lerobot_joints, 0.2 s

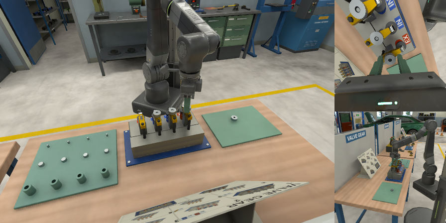R joints -57 15 98 0 67 -49, 320 280 166, 0 0 -100, -96 -26 0, 37. Torso joints 425. Base. Camera 819 437 561, -70 -34 -63, -43 90 -1
{"j1.pos": -56.7, "j2.pos": 14.9, "j3.pos": 97.7, "j4.pos": 0.3, "j5.pos": 67.3, "j6.pos": -48.7, "grip.pos": 33, "t1.pos": 425.1, "forward.pos": 0.0, "left.pos": 0.0, "turn_left.pos": 0.0}

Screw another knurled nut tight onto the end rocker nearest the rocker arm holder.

{"j1.pos": -56.7, "j2.pos": 15.1, "j3.pos": 97.5, "j4.pos": 0.3, "j5.pos": 67.5, "j6.pos": -79.0, "grip.pos": 33, "t1.pos": 425.1, "forward.pos": 0.1, "left.pos": -0.1, "turn_left.pos": 0.0}
